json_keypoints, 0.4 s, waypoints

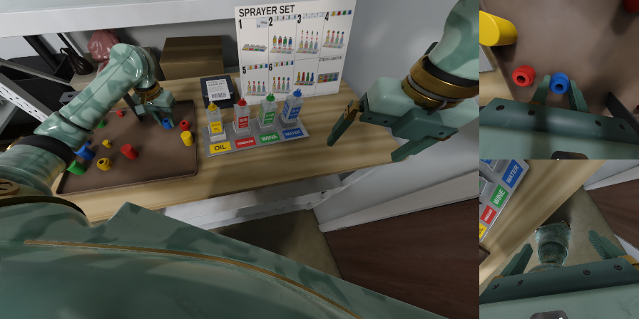R 398 -156 201, -1 0 -100, 0 -100 0, 110. L 461 397 23, 0 -2 -100, -16 99 -2, 35. Base. Head 18 60. Camera 154 21 457, 48 15 -87, 31 -95 0
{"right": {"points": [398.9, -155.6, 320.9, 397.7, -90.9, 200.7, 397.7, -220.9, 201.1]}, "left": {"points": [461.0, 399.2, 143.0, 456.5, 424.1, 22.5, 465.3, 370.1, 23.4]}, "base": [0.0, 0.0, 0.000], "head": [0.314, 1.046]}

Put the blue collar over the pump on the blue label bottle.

{"right": {"points": [398.9, -155.7, 321.0, 397.7, -91.0, 200.9, 397.8, -221.0, 201.2]}, "left": {"points": [467.4, 383.4, 199.5, 458.7, 402.0, 79.2, 474.9, 360.3, 79.9]}, "base": [0.0, 0.1, 0.000]}
